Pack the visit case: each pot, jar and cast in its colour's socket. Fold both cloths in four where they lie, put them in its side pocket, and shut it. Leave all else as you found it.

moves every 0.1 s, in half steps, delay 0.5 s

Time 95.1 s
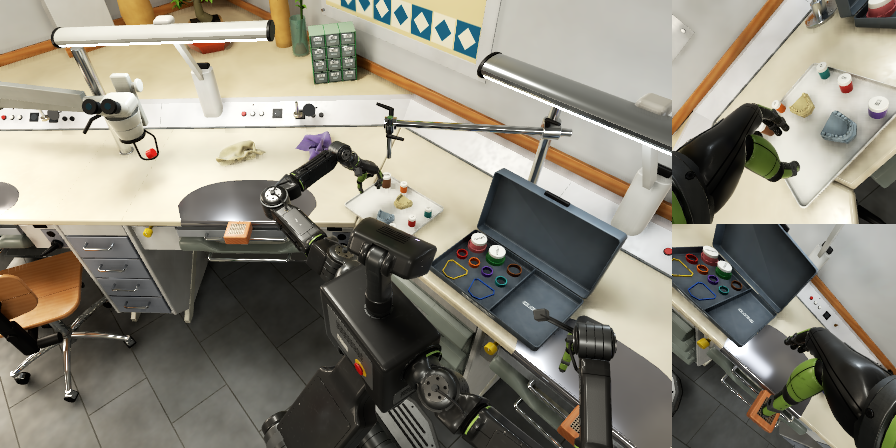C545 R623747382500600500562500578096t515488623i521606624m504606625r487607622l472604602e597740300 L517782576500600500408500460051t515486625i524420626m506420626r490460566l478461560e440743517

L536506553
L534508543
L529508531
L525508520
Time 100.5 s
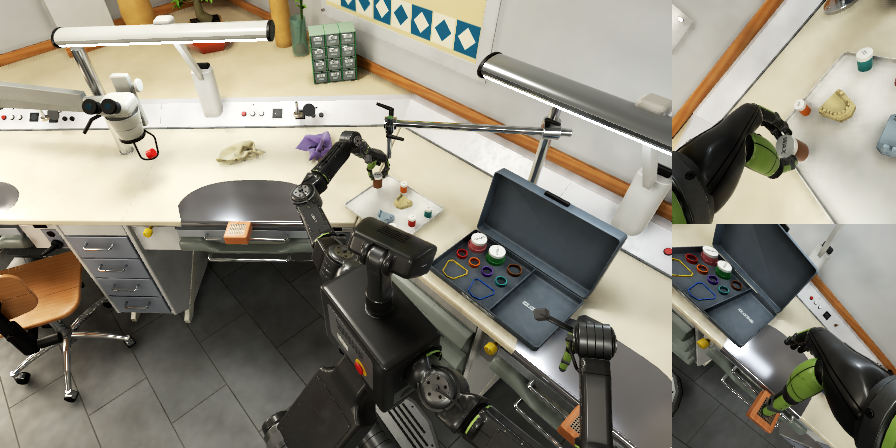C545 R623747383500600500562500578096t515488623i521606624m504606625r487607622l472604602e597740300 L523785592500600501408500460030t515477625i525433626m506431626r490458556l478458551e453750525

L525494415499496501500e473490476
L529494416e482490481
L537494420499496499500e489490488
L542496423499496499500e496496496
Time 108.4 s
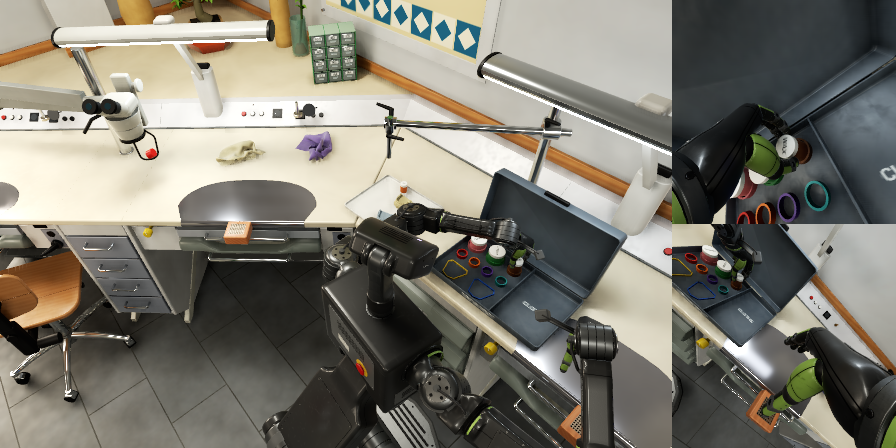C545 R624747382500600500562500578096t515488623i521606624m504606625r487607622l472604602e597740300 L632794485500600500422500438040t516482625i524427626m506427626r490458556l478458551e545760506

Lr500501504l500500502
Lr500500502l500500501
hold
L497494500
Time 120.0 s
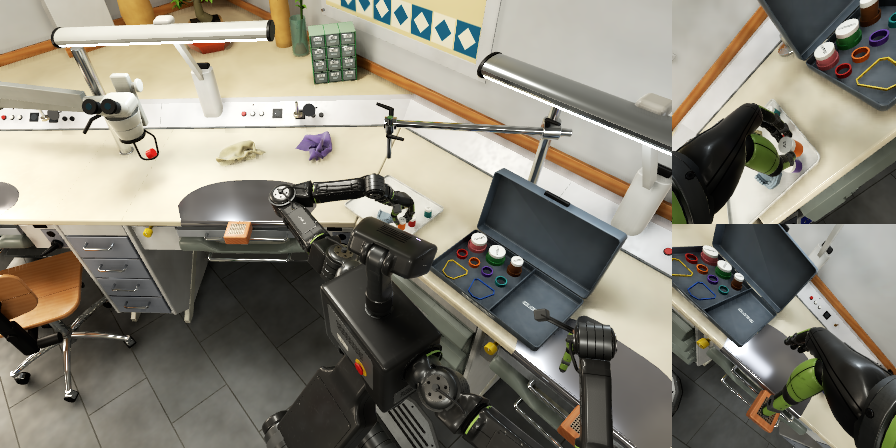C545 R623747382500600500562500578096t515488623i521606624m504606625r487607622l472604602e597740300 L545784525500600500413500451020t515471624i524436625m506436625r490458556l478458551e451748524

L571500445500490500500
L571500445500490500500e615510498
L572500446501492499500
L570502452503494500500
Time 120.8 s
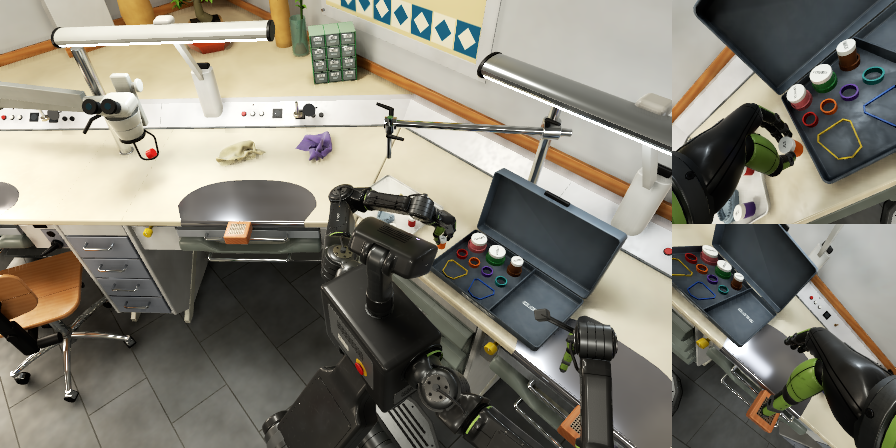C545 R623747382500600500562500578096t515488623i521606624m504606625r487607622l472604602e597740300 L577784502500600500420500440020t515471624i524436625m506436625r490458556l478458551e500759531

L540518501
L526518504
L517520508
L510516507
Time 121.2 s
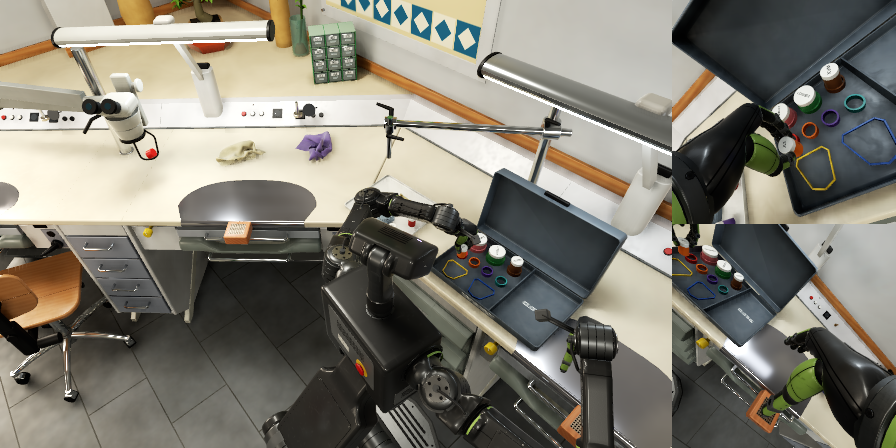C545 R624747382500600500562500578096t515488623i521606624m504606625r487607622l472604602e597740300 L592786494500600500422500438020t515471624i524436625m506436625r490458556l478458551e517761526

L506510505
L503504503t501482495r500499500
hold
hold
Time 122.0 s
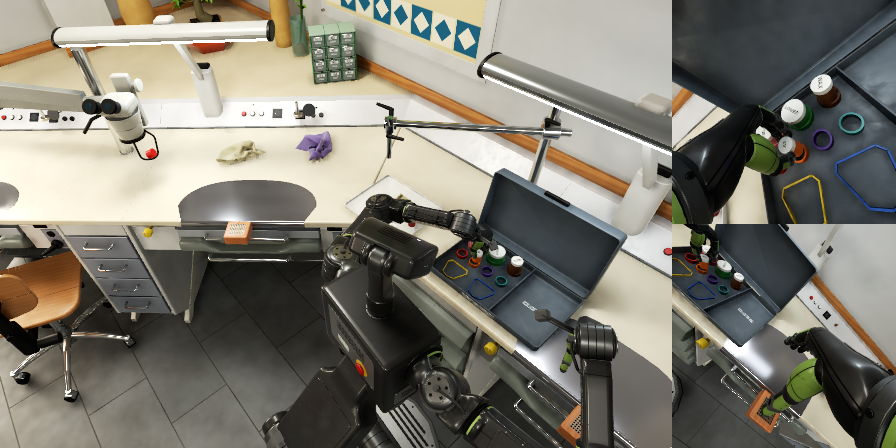C545 R623747382500600500562500578096t515488623i521606624m504606625r487607622l472604602e597740300 L602793495500600500422500438020t515471624i524436625m506436625r490458556l478458551e522764523

hold
hold
hold
L496500502
L493504502
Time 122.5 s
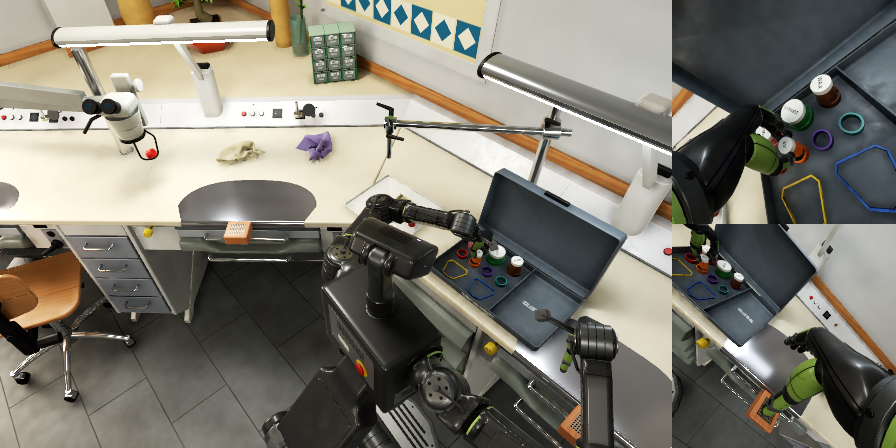C545 R624747382500600500562500578096t515488623i521606624m504606625r487607622l472604602e597740300 L602793495500600500422500438020t514471624i524436625m506436625r490457556l478458551e521764523

L492504503
L492504503
hold
hold
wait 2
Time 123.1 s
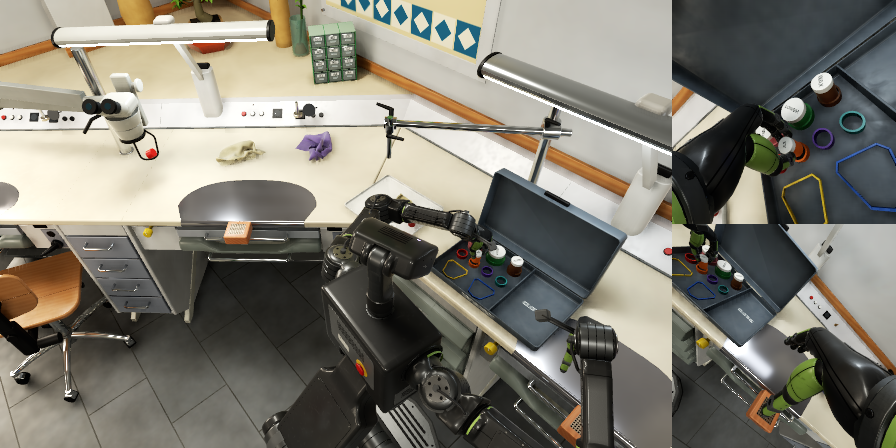C545 R624747382500600500562500578096t515488623i521606624m504606625r487607622l472604602e597740300 L601794495500600500422500438020t514471624i524436625m506436625r490457556l478458551e520764524

L499498499
L500500497
L501502499
L500504500
L497504500
L497504500
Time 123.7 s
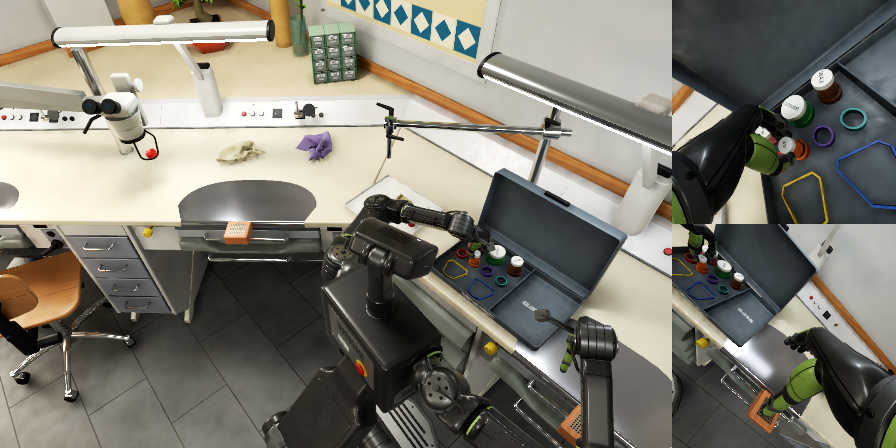C545 R624747382500600500562500578096t515488623i521606624m504606625r487607622l472604602e597740300 L601794495500600500422500438020t514471624i524436625m506436625r490457556l478458551e520764524

hold
hold
hold
L497502500
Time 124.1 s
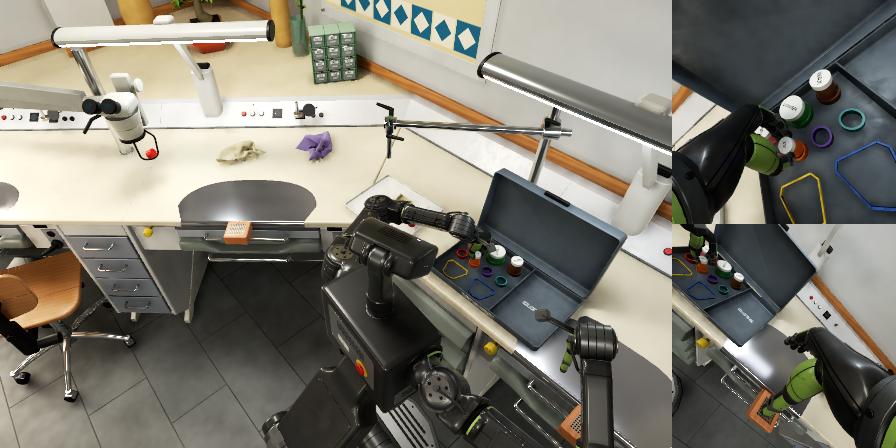C545 R624747382500600500562500578096t515488623i521606624m504606625r487607622l472604602e597740300 L601795495500600500422500438020t514471624i524436625m506436625r490457556l478458551e520765524

L496508502
L496510502
L497508500
L497504500
Le499494501
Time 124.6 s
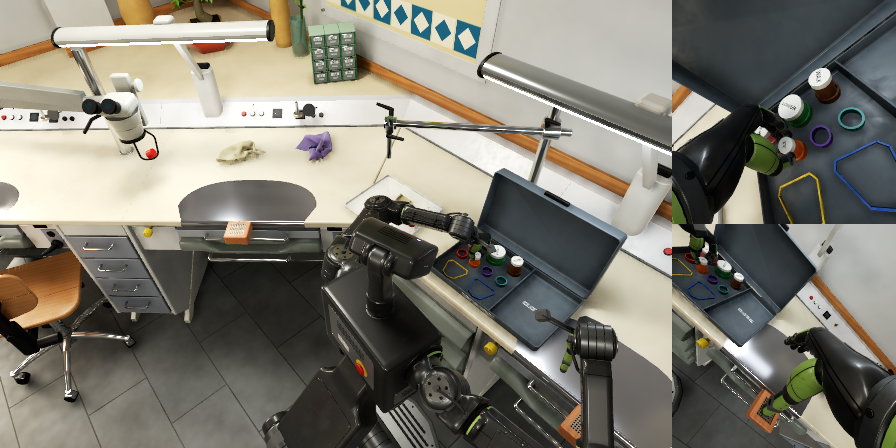C545 R624747382500600500562500578096t515488623i521606624m504606625r487607622l472604602e597740300 L601796495500600500422500438020t514471624i524436625m506436625r490457556l478458551e520765524

Lt502481494i498511496
hold
hold
hold
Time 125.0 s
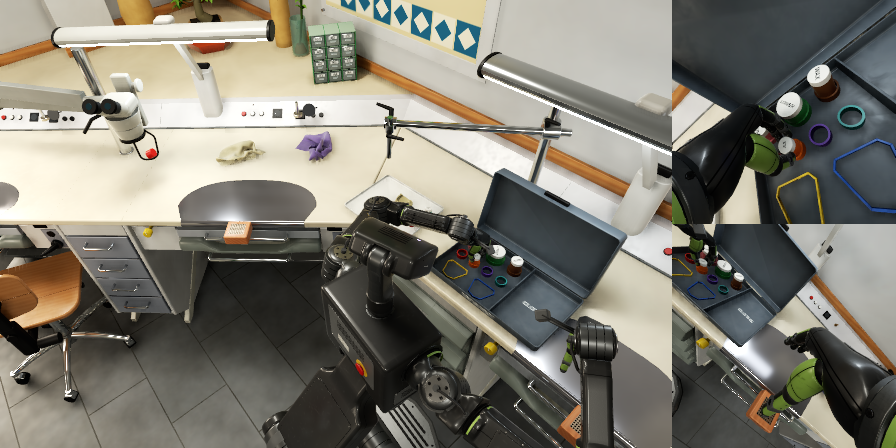C545 R623747382500600500562500578096t515488623i521606624m504606625r487607622l472604602e597740300 L601798495500600500422500438020t514471624i524436625m506436625r490457556l478458551e520766524

Lt501490498i499505499m500504499
Lt500501500i500501500m500501500
Lt500502500i500498500m500498500
Lt500504500i500496500m500496500
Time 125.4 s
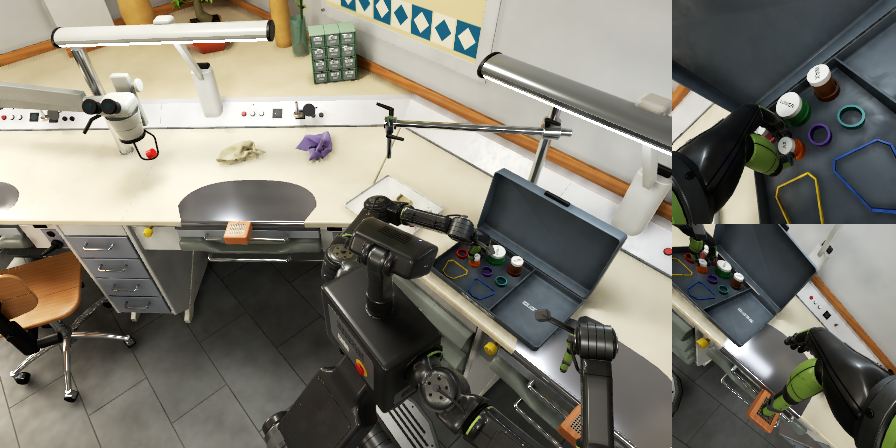C545 R624747382500600500562500578096t515488623i521606624m504606625r487607622l472604602e597740300 L601798495500600500422500438020t514472624i523436625m506436625r490457556l478458551e519765524

Lt500506500i500492500m500491500r500501502l500501501
Lt501506500r500502504l501503503
Lt501503500m500496500r500501503l501502506
Lr500501506l500500504
Ll500500503
Lm501500500r500501505
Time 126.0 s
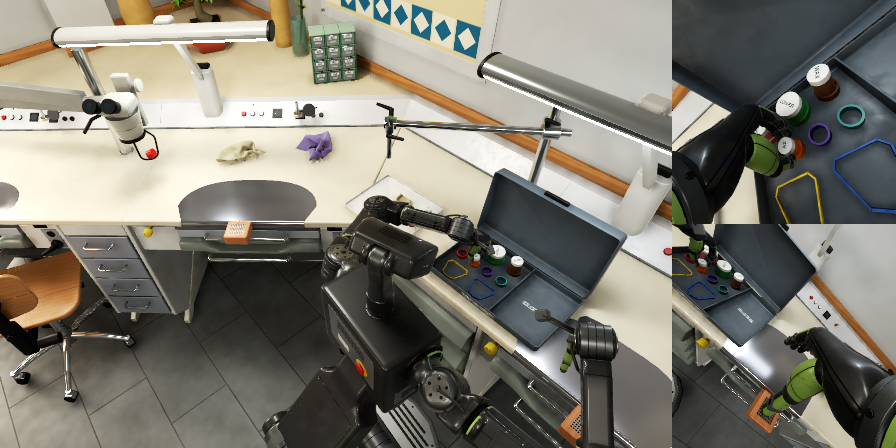C545 R624747382500600500562500578096t515488623i521606624m504606625r487607622l472604602e597740300 L601798495500600500422500438030t514476624i523432625m506431625r490458557l478458551e519766524

Lr500500502l500500502
Lr500500502
hold
L497494500l501500501
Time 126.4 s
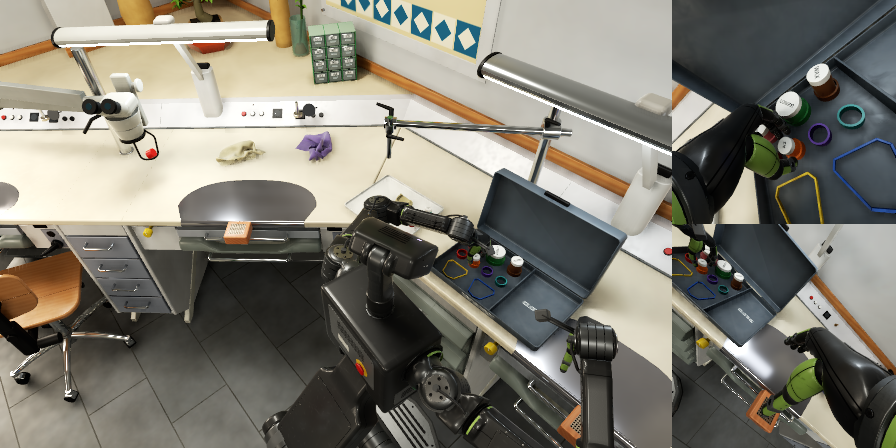C545 R623747382500600500562500578096t515488623i521606624m504606625r487607622l472604602e597740300 L601798495500600500422500438037t515480624i524428625m506427625r490460563l478460556e519766524

L497488500
L497480500l501501501
L497472500
L490462502t500501500i500499500m500499500
L479456508
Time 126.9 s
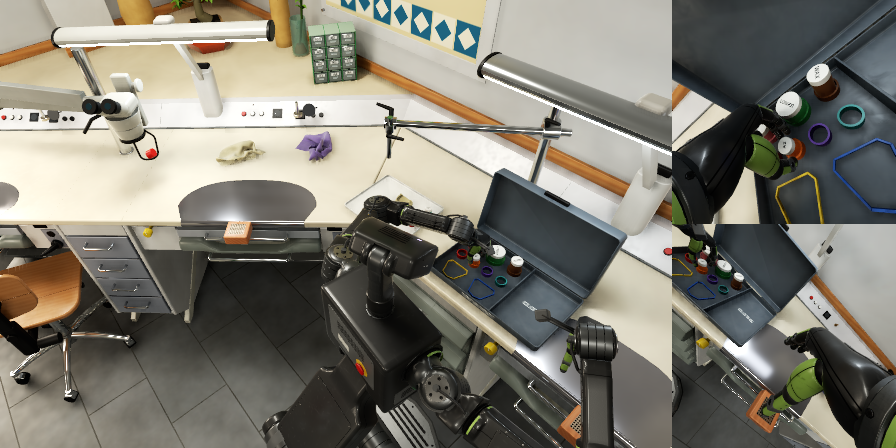C545 R624747382500600500562500578096t515488623i521606624m504606625r487607622l472604602e597740300 L601798495500600500422500438037t515479624i524428625m507427625r490460566l478460558e519765524

L469464526500498500500i500498500m500498500
L464480546500494500500i500499500
L465490560500492500500i500499500
L465498566500492500500
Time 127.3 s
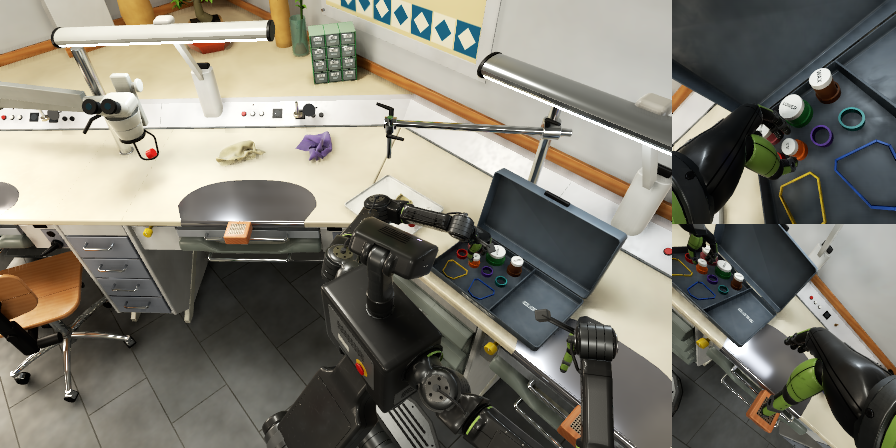C545 R624747382500600500562500578096t515488623i521606624m504606625r487607622l472604602e597740300 L601794495500600500422500438037t515479624i524428625m507427625r490460566l479461559e520763524

L466500569500490500500t500501500e448492516
L466500569500490500500e447490514
L467498567500490500500i500499500
L465500566500492500500
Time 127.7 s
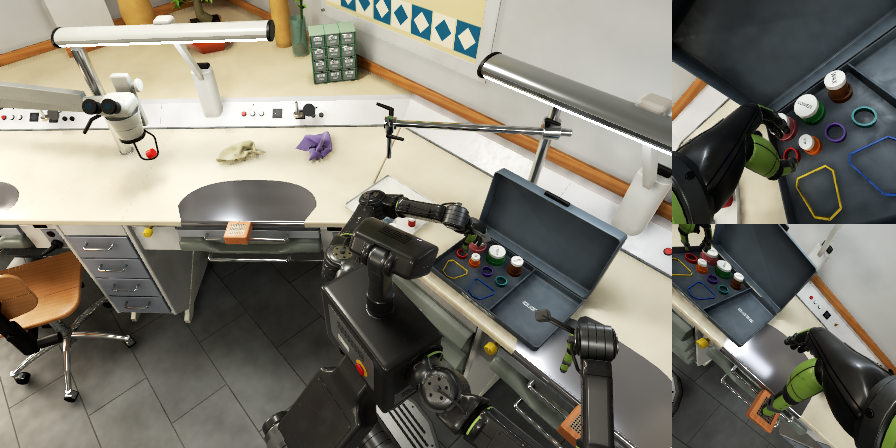C545 R623747382500600500562500578096t515488623i521606624m504606625r487607622l472604602e597740300 L595788502500600500423500436040t515480624i524426625m507425626r490460566l479461559e512761528

L464502567500492500500m500499500
L466500569500490500500
L467498567500490500500
L467498567501490499500
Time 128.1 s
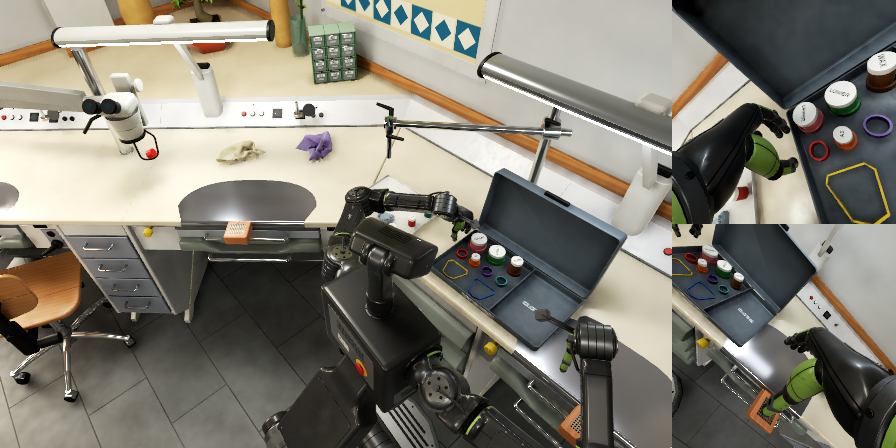C545 R623747382500600500562500578096t515488623i521606624m504606625r487607622l472604602e597740300 L588788517500600500428500431041t515481624i524425625m507425626r490460566l479461559e501760531

L465500566501490499500t500501500
L465500566500490500500
L468500563500492500500
L473502557500494500500
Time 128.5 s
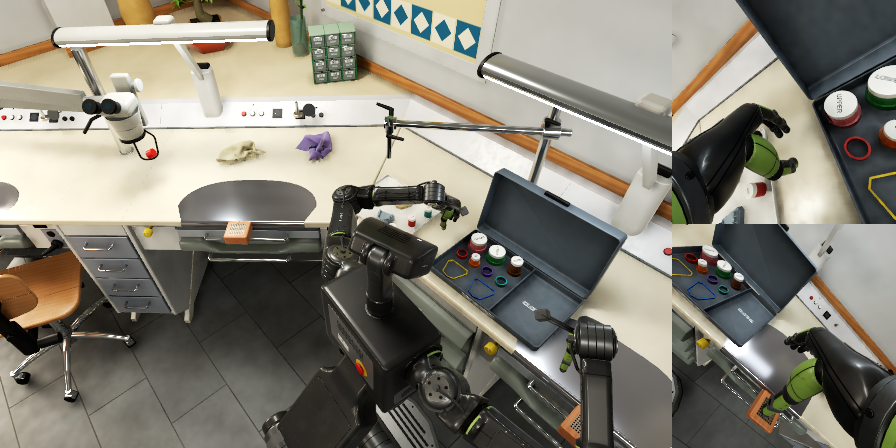C545 R623747382500600500562500578096t515488623i521606624m504606625r487607622l472604602e597740300 L581788531500600500433500426042t514481624i524425625m507424626r490460566l479461559e491759532

L479508548500496500500
L484512536
L490510523503498500500e487496499
L494506513
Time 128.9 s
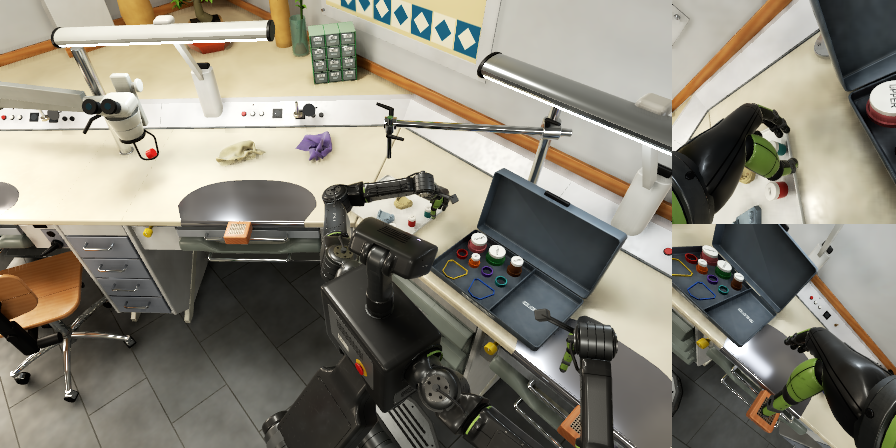C545 R623747382500600500562500578096t515488623i521606624m504606625r487607622l472604602e597740300 L574789546500600500438500421042t514482624i524425625m507424626r490460566l479461559e483758532

L496502507
L499500501500500500500
L499498499
hold
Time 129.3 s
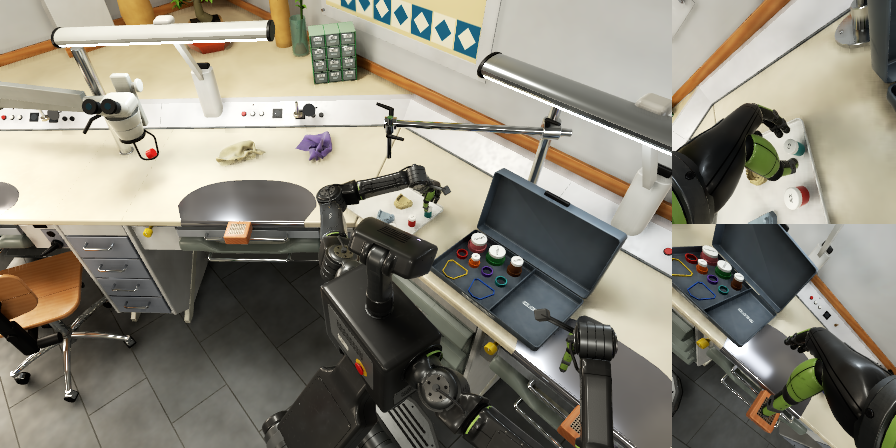C545 R623747382500600500562500578096t515488623i521606624m504606625r487607622l472604602e597740300 L571791555500600499440499420042t514482624i524425625m507424626r490460566l479461559e480758532

hold
hold
hold
L500498497
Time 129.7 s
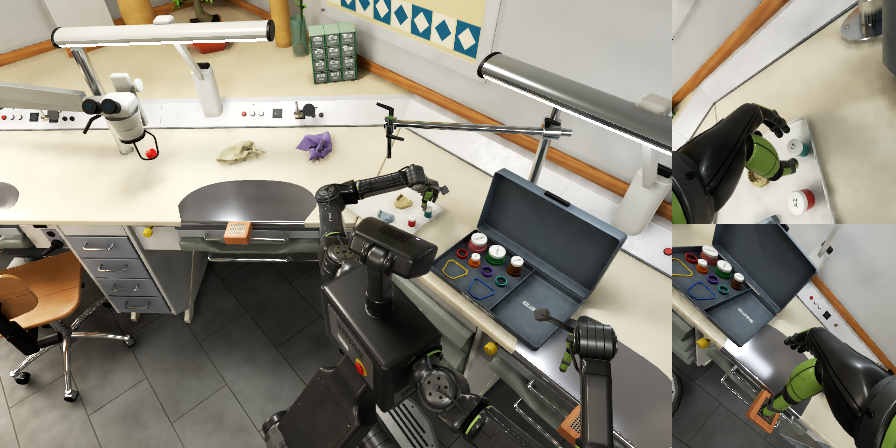C545 R623747382500600500562500578096t515488623i521606624m504606625r487607622l472604602e597740300 L570792556500600500441500419042t514482624i524425625m507424626r490460566l479461559e480758532

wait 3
L501510499
L503522500t501498500i500501500m500501500
L503528500t501494499i500503499m500503499r500500499l500500499
L501526499t500499500i500501500m500501500r500500499l500500501
L501514499t500501500r500500499
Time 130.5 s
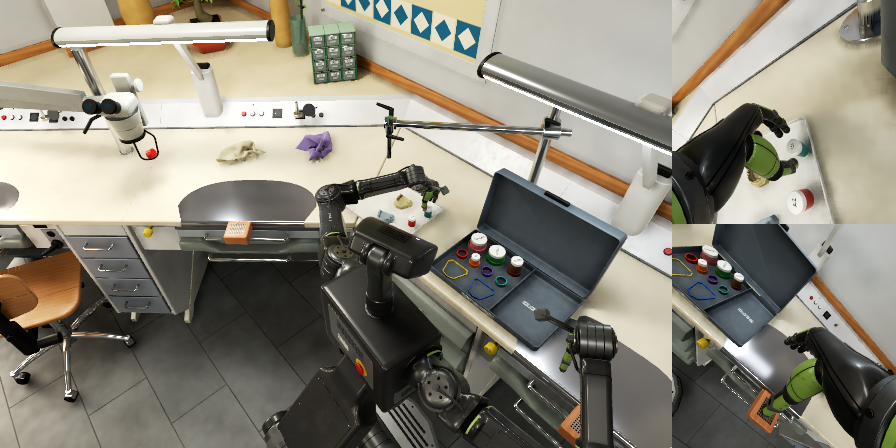C545 R623747382500600500562500578096t515488623i521606624m504606625r487607622l472604602e597740300 L570792556500600500441500419042t514482624i524425625m507424626r490460566l479461559e480758532

Lr500500501l500500501
L499498499r500500501
Lt500495500i500506500m500506500
Lt500488500i500512500m500512500
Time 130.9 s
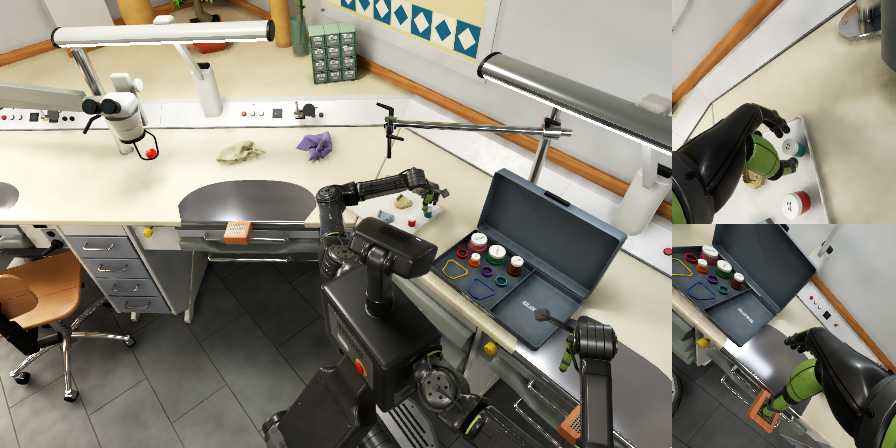C545 R623747382500600500562500578096t515488623i521606624m504606625r487607622l472604602e597740300 L571797556500600500441500419037t515478624i524427625m507426625r490460566l479461559e480760531

Li500512500m500513500
Lt500490500i500506500m500506500
Lt500502500i500506500m499500499
Lt501493498i499503499m499506498r500500499l500500499
Lt501485495i499506497m499510496r500500497l501500497
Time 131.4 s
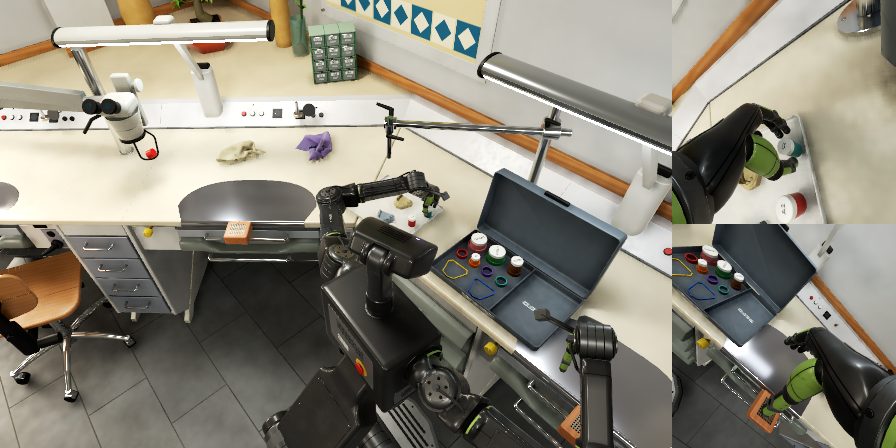C545 R623747382500600500562500578096t515488623i521606624m504606625r487607622l472604602e597740300 L571798556500600500441500419034t515478624i524429625m507429626r490460566l478461560e480760531

Li499505498m500508497
Lr500500497l501499497
Lr500500497l501500497
Li499506498m500508497r500500497l501500498
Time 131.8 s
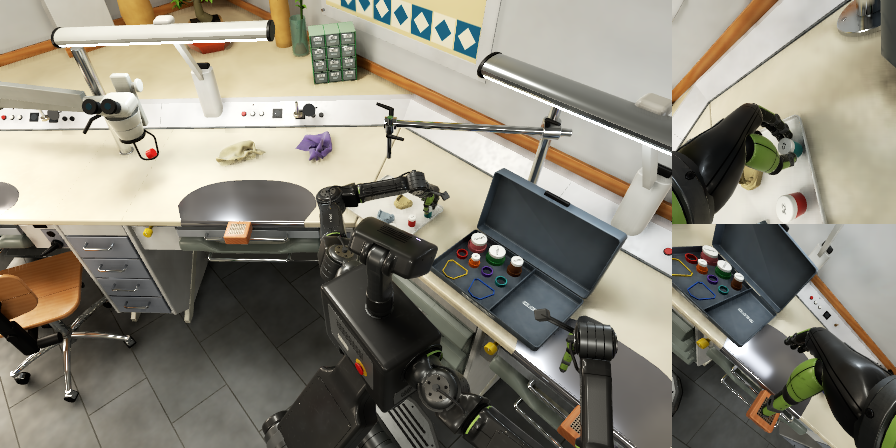C545 R623747382500600500562500578096t515488623i521606624m504606625r487607622l472604602e597740300 L571798556500600500441500419023t515474625i524438626m506434626r490460566l478461560e480760531

Lr500500497l500500498
hold
Lr500499497l500500498
L499492499
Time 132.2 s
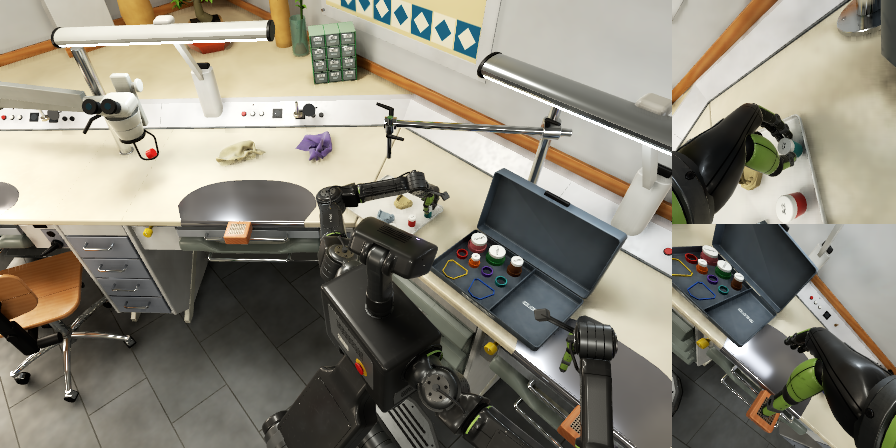C545 R623747382500600500562500578096t515488623i521606624m504606625r487607622l472604602e597740300 L571798556500600500441500419020t515472624i524438625m506435626r490460563l479460556e480760531

L499486499r500499498l500499498
L500476497
L503468494
L508462483r499499499l500499499
L511460470
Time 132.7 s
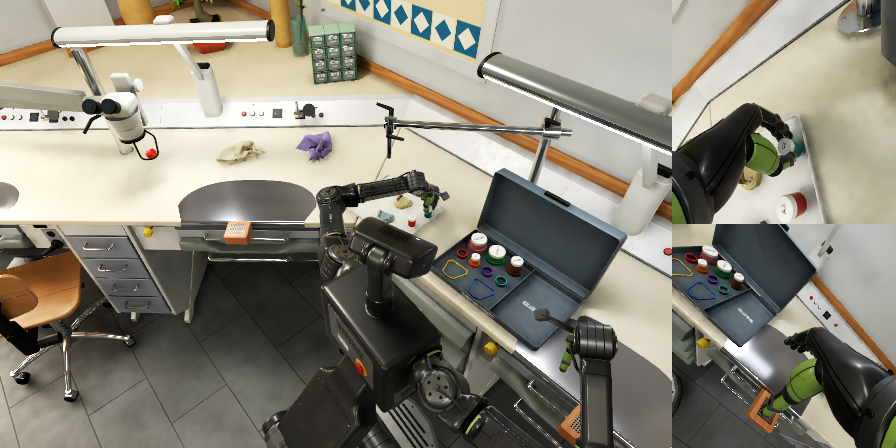C545 R623747382500600500562500578096t515488623i521606624m504606625r487607622l472604602e597740300 L571798556500600500441500419020t515472624i524438625m507435626r490460558l479460553e480760531

L516458458
L518460449500502500500r500498499
L523474435500508500500
L525488423500510500500e526496501
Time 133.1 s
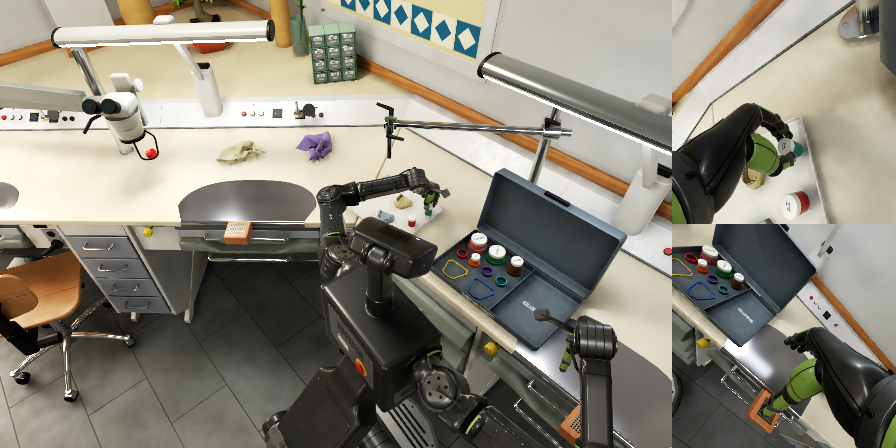C545 R623747382500600500562500578096t515488623i521606624m504606625r487607622l472604602e597740300 L572793555500600500441500419020t515472624i524438625m507435626r490459557l478459552e482759532

L526496416500512500500
L525496418499512501500t500485496
L526496416499512501500t500486496
L528496418500512500500
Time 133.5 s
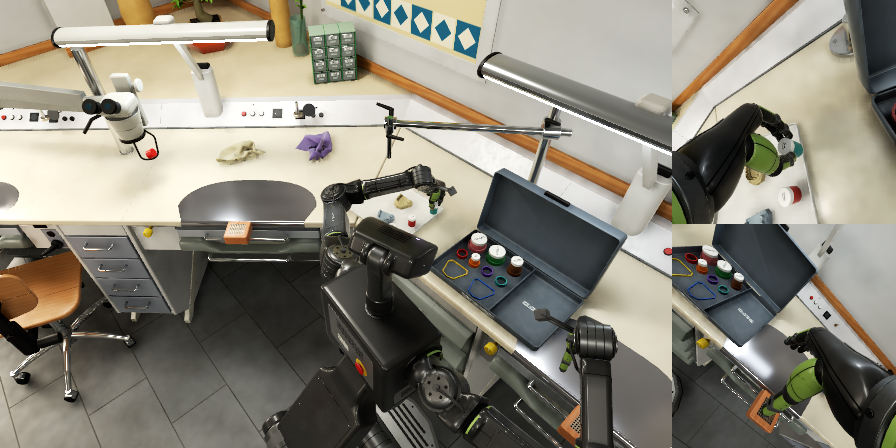C545 R623747382500600500562500578096t515488623i521606624m504606625r487607622l472604602e597740300 L576785546500600501440501420020t515472624i524438625m507435626r490457556l478458551e487758532

L528496418500512500500
L529496419499510499500
L538498424499508499500e560498487
L546498428500506500500
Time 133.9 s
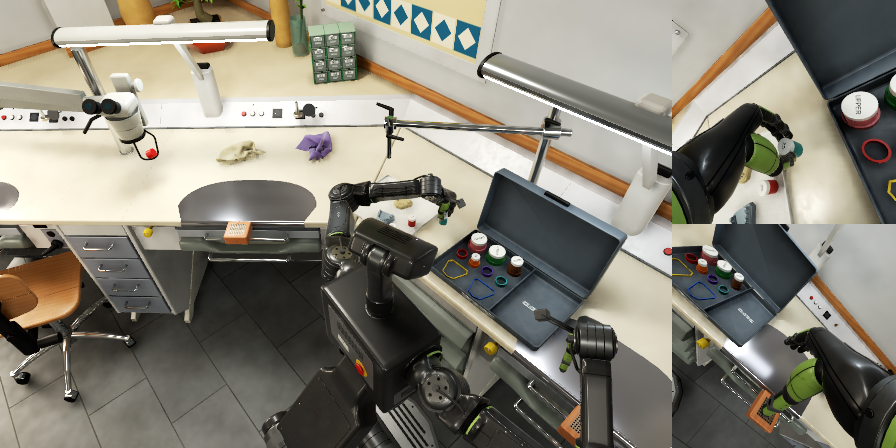C545 R623747382500600500562500578096t515488623i521606624m504606625r487607622l472604602e597740300 L581784528500600500433500426020t515472624i524438625m507435626r490457556l478458551e495758532

L550498429500506500500
L548500428499506501500
L547498429500504500500
L548498431500504500500
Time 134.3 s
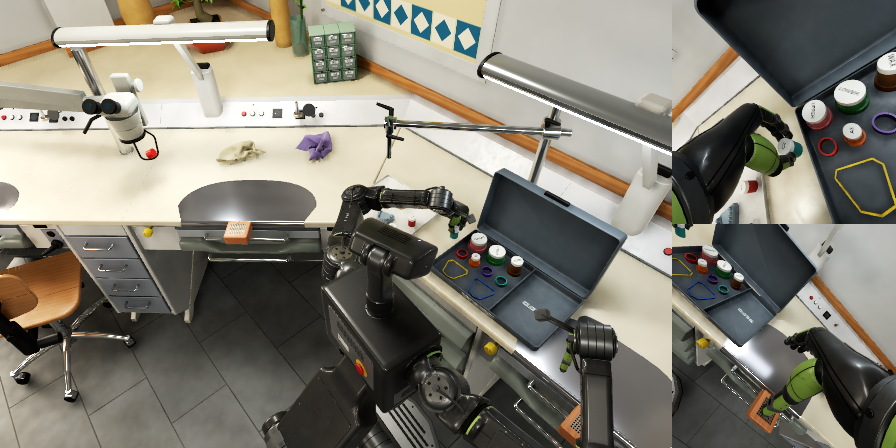C545 R623747382500600500562500578096t515488623i521606624m504606625r487607622l472604602e597740300 L588784511500600500427500431020t515472624i524438625m507435626r490457556l478458551e507758529

L548498431499506499500
L547500432500506497500e560494460
L543508442501504499500e553492462
L537516455
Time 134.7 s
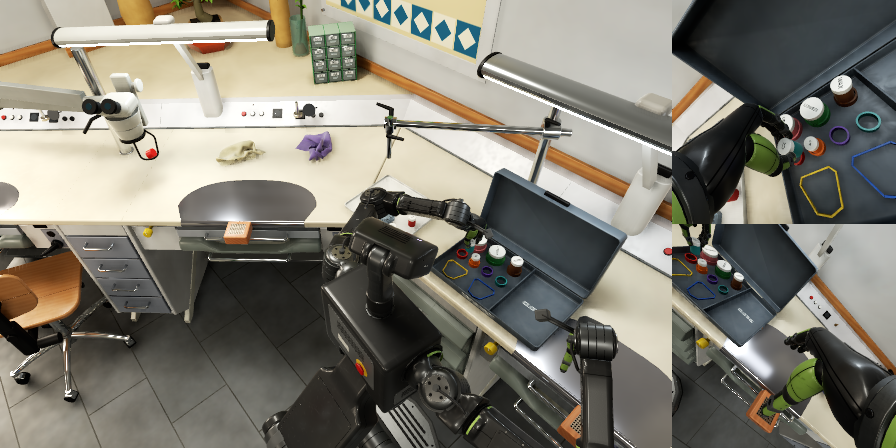C545 R624747382500600500562500578096t515488623i521606624m504606625r487607622l472604602e597740300 L599784495499600500425500434020t515472624i524438625m507435626r490457556l478458551e524759523

L531524469
L524524479
L516526488
L510522495
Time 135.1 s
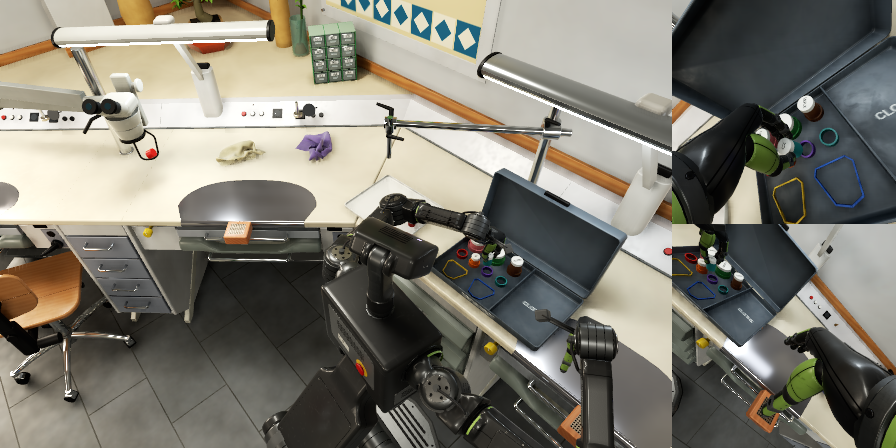C545 R624747382500600500562500578096t515488623i521606624m504606625r487607622l472604602e597740300 L610784481500600500422500437020t515472624i524438625m507435626r490457556l478458551e537757514

L504514501
L500508500
hold
L497500500
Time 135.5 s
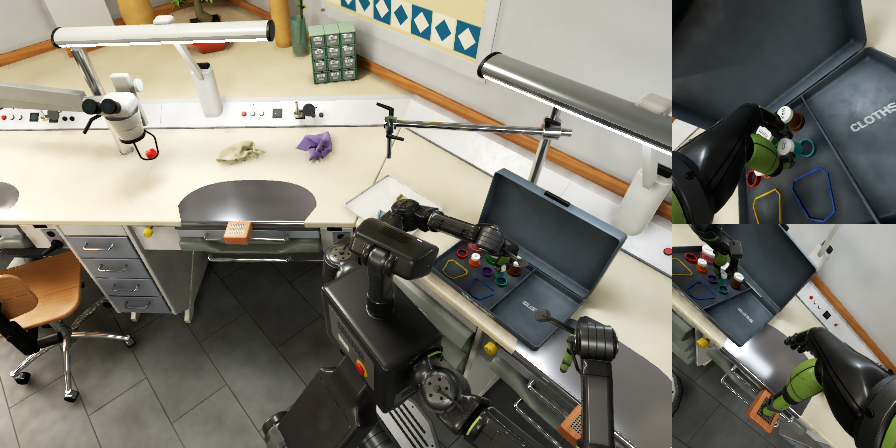C545 R624747382500600500562500578096t515488623i521606624m504606625r487607622l472604602e597740300 L617790474500600500422500437020t515472624i524438625m507435626r490457556l478458551e542760509

hold
hold
hold
hold
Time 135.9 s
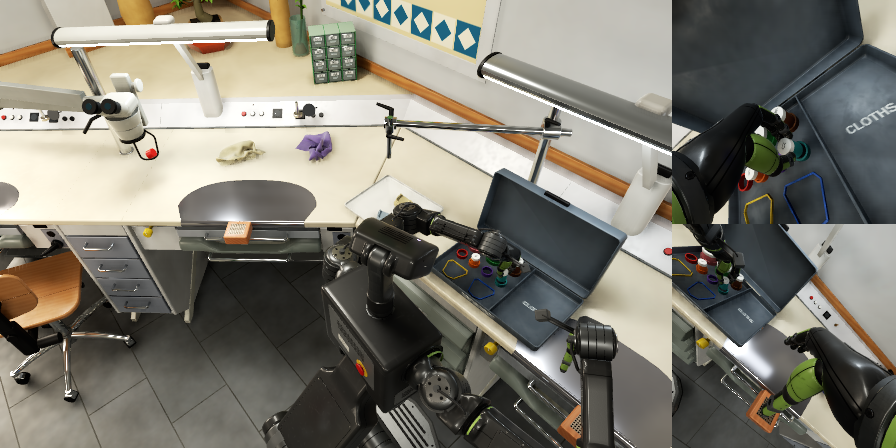C545 R623747382500600500562500578096t515488623i521606624m504606625r487607622l472604602e597740300 L618793474500600500422500437020t515472624i524438625m507435626r490457556l478458551e542761509

L497498503
hold
hold
hold
L497502500
L499504499
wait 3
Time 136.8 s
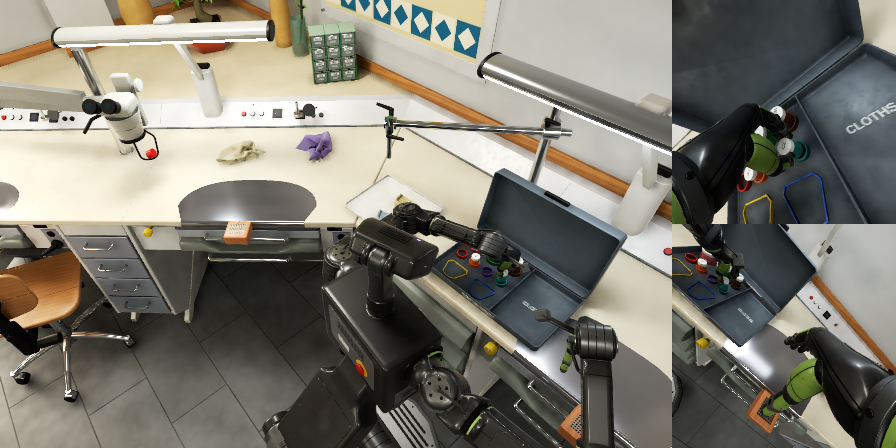C545 R624747382500600500562500578096t515488623i521606624m504606625r487607622l472604602e597740300 L618793474500600500422500438020t515472624i524438625m507435626r490457556l478458551e542761509

L497502500
L499504499
L499506499
L497506500
hold
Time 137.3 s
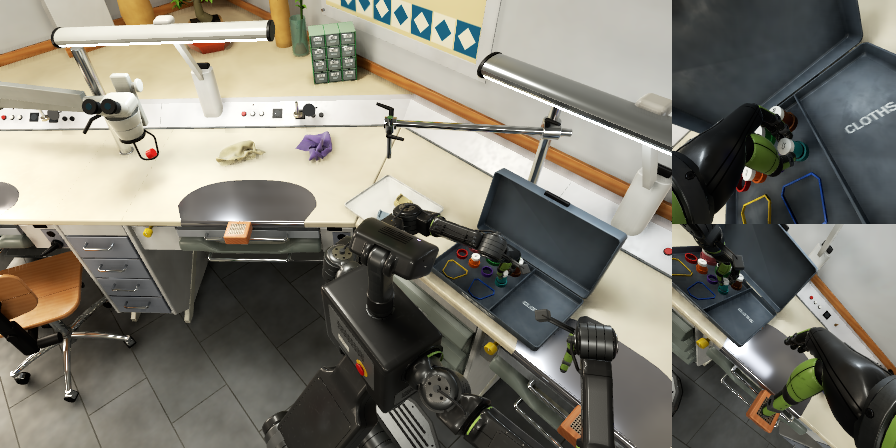C545 R624747382500600500562500578096t515488623i521606624m504606625r487607622l472604602e597740300 L618794474500600500422500438020t515472624i524438625m507435626r490457556l478458551e542762509

hold
L497498500
hold
hold
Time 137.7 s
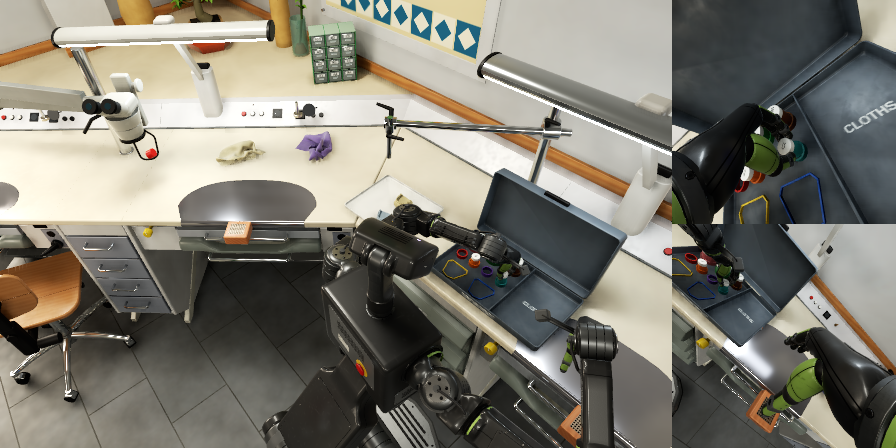C545 R624747382500600500562500578096t515488623i521606624m504606625r487607622l472604602e597740300 L618796473500600500422500438020t515472624i524438625m507435626r490457556l478458551e542763509

L497502500
L497506500
L497508500
L499506501t502486496
L497504503
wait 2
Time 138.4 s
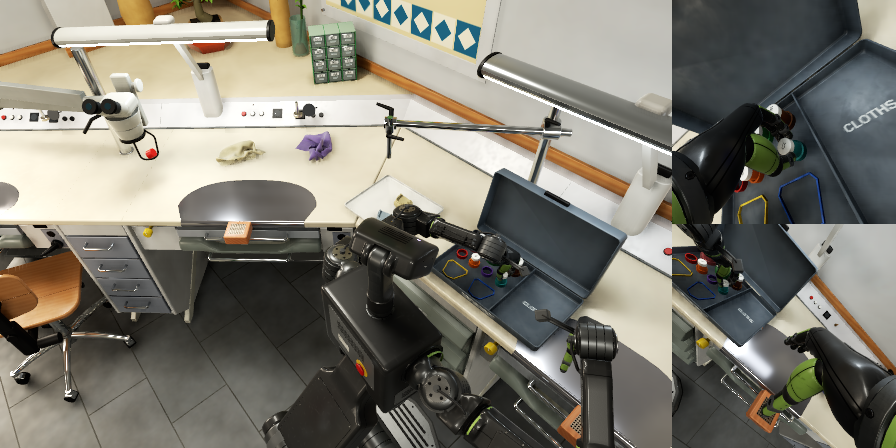C545 R624747382500600500562500578096t515488623i521606624m504606625r487607622l472604602e597740300 L618796473500600500422500438020t515472624i524438625m507435626r490457556l478458551e542763509

hold
Lt500493499i499503499m500504499
Lt499500500i500501500m500501500
Lt500502500i500498500m500498500
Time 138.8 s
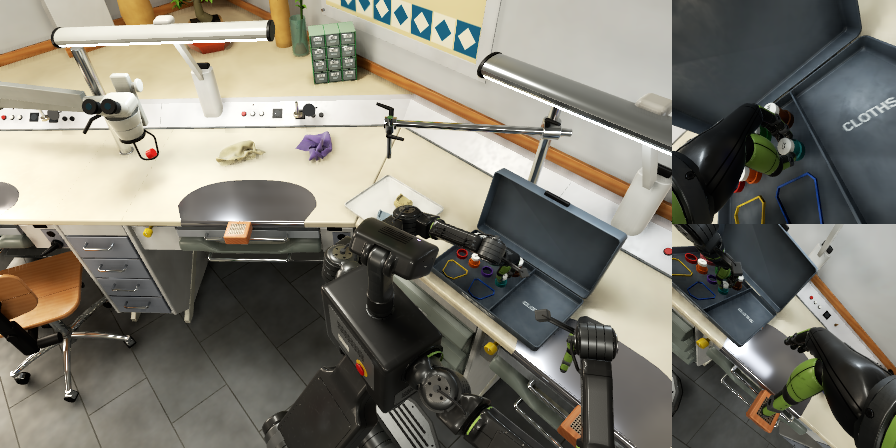C545 R624747382500600500562500578096t515488623i521606624m504606625r487607622l472604602e597740300 L618798474500600500422500438020t515472624i524438625m507436626r490457556l478458551e542764509

Lt500504500i500496500m500496500
Lt500507500i500490500m500491500r500501502l500501501
Lr500504504l501503503
Lt500502500m500496500r500501505l501502505
Lm500500499r500501503l500501503
Lr500499504l500500502
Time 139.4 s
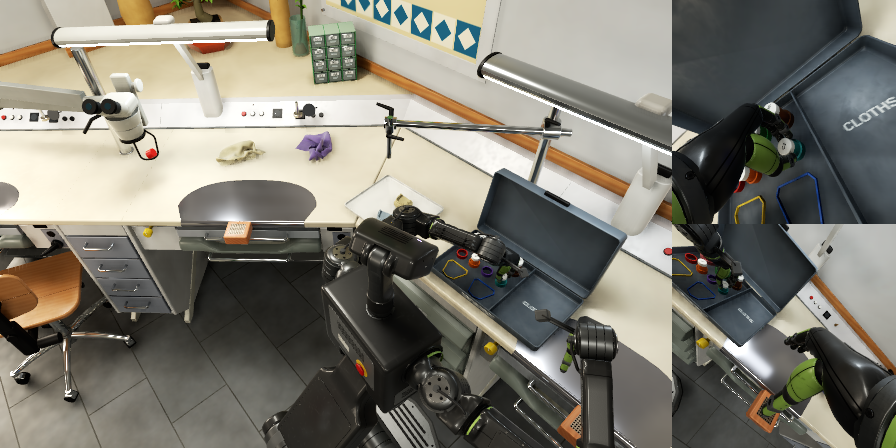C545 R624747382500600500562500578096t515488623i521606624m504606625r487607622l472604602e597740300 L618798474500600500422500438024t515474624i524437625m507434626r490457556l478458551e542764509

Ll500500502
Lr500499503
Lr500500502l501500502
Ll501500502
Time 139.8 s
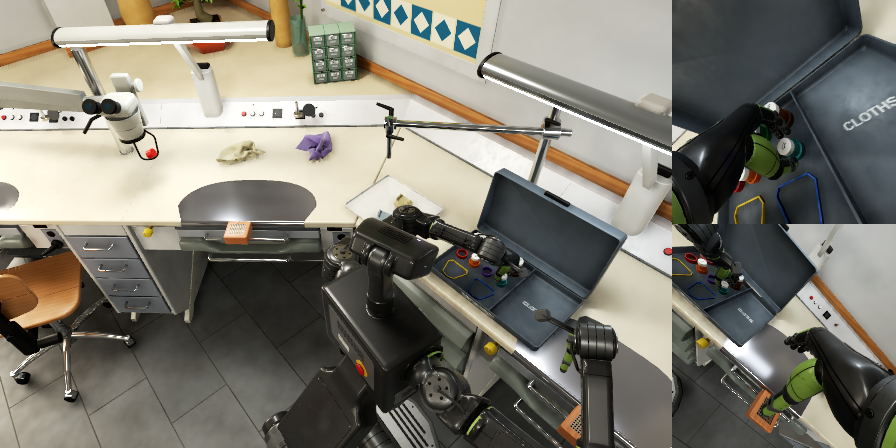C545 R624747382500600500562500578096t515488623i521606624m504606625r487607622l472604602e597740300 L618798474500600500422500438038t515480624i524428625m507427626r490459560l479461555e542764509

L497494500r500501501
L497488500r500501501l500500501
L496478499l500500501
L496468499
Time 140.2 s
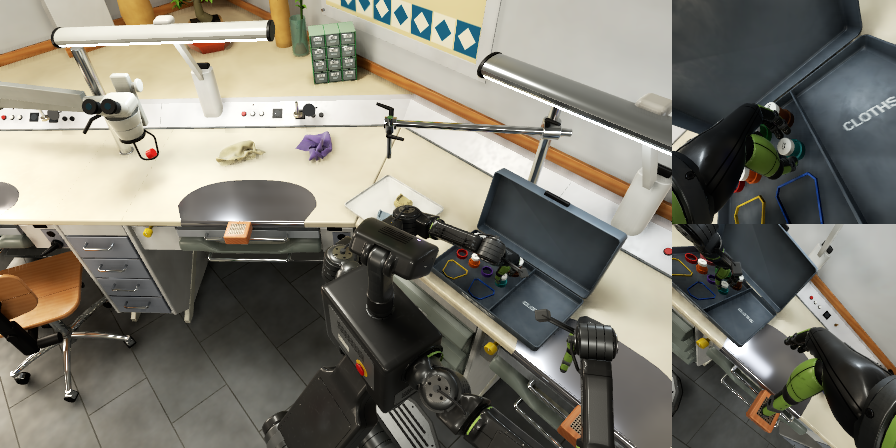C545 R624747382500600500562500578096t515488623i521606624m504606625r487607622l472604602e597740300 L618798474500600500422500438037t515479624i524427625m507427625r490458564l478461558e542764509

L489460503t500501500i500499500m500499500
L477456511
L460462526t500502500i500498500m500498500
L445480547500496500500e457488539
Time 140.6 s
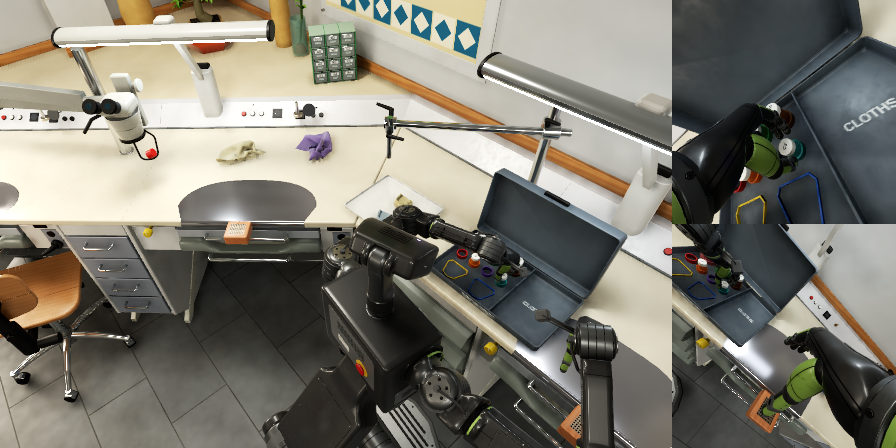C545 R624747382500600500562500578096t515488623i521606624m504606625r487607622l472604602e597740300 L618796473500600500422500437037t515479624i524427625m507427625r490460565l479461559e542763509

L435492560500494500500
L433498563499494501500
L434498562499494501500t500501500
L434498562500494500500
